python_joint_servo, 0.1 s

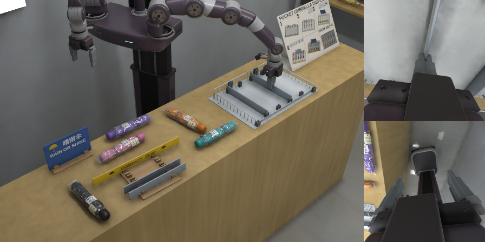R joints -27 14 20 115 0 31 27, 346 -38 1209, 0 0 -100, 0 -100 0, 94. L joints 115 79 11 44 -1 46 -46, -169 675 990, -1 0 -100, 93 -37 -1, 4. Torso joints 956. Base. Camera 1660 1176 2277, -68 -37 -63, -48 88 -1
right.servo_j([-0.475, 0.238, 0.349, 2.016, 0.001, 0.540, 0.474])
right.gripper.move(0.094)
left.servo_j([2.006, 1.377, 0.185, 0.771, -0.018, 0.804, -0.800])
left.gripper.move(0.004)
torso.move(0.956)
base.move(0.000, 0.000, 0.000)

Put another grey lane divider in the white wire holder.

left.servo_j([2.007, 1.397, 0.181, 0.758, -0.016, 0.804, -0.803])
left.gripper.move(0.000)
